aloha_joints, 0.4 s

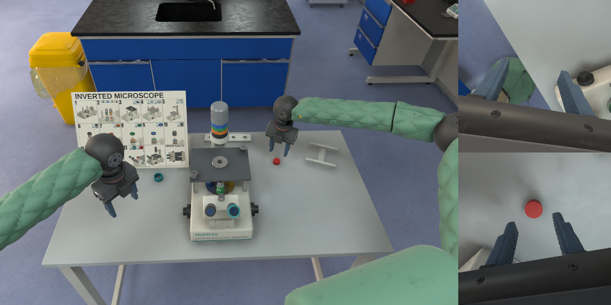R joints 105 26 -112 88 -76 75 88, 857 -53 70, 0 0 -100, -50 -86 0, 48. L joints -23 98 36 130 103 -95 93, 527 461 204, 0 1 -100, 76 -65 0, 67. Torso joints 579. Camera -24 206 950, 71 -5 -71, -6 -100 2
[-0.402, 1.705, 0.632, 2.261, 1.798, -1.662, 1.631, 0.61, 1.830, 0.450, -1.958, 1.536, -1.324, 1.311, 1.536, 0.44, 0.579]

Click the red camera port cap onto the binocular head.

[-0.404, 1.707, 0.631, 2.260, 1.798, -1.661, 1.630, 0.61, 1.799, 0.443, -1.969, 1.528, -1.348, 1.285, 1.538, 0.44, 0.579]
